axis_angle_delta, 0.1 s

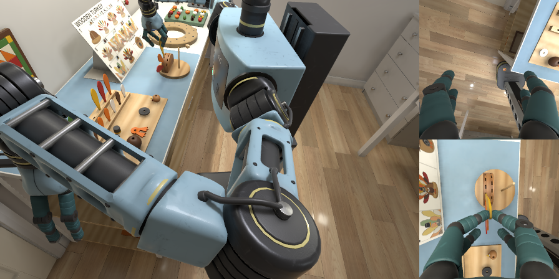R 316 -459 974, -16 -23 -96, -96 24 10, 0, tips 19 -5 129, 19 10 132, -19 23 131, -19 -23 131. L 420 343 1073, 0 0 -100, 0 -100 0, 112, tips 19 66 131, 19 -66 131, -19 -66 131, -19 66 131. Base. Camera 231 551 1468, -13 -64 -75, -99 11 8

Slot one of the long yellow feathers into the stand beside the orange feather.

right position: 0.0 0.0 -0.2; thumb: 0.0 0.5 -0.2; index: 0.0 -1.0 -0.4; middle: 0.0 0.0 0.0; ring: 0.0 0.0 0.0
left position: 0.0 0.0 0.0
base: 0.0 0.0 0.0
